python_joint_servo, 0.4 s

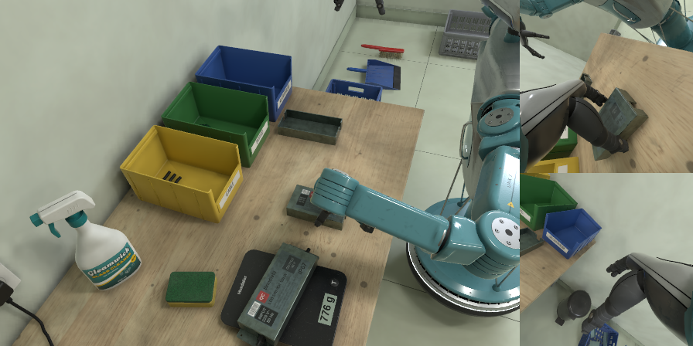R joints 146 19 -82 92 -88 98 -107, 521 -44 1121, 0 0 -100, 100 0 0, 96, tips 15 -12 123, 21 106 124, 4 106 125. L joints 73 93 -40 92 129 -88 -92, 454 469 933, 30 0 -95, 0 100 0, 84, tips 15 3 124, 20 -95 127, 4 -98 125. Torso joints 136. Camera 303 1004 1697, 33 -57 -76, -92 -39 -10
right.servo_j([2.546, 0.339, -1.431, 1.609, -1.544, 1.717, -1.869])
right.gripper.move(0.096)
right.move_thumb(0.015, -0.012, 0.123)
right.move_index(0.021, 0.106, 0.124)
right.move_middle(0.004, 0.106, 0.125)
left.servo_j([1.276, 1.624, -0.702, 1.599, 2.255, -1.544, -1.598])
left.gripper.move(0.084)
left.move_thumb(0.015, 0.003, 0.124)
left.move_index(0.020, -0.095, 0.127)
left.move_middle(0.004, -0.098, 0.125)
torso.move(0.136)

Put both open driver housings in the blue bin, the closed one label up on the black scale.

left.servo_j([1.259, 1.639, -0.725, 1.609, 2.267, -1.510, -1.625])
left.gripper.move(0.077)
left.move_thumb(0.016, -0.004, 0.124)
left.move_index(0.021, -0.104, 0.125)
left.move_middle(0.004, -0.090, 0.125)
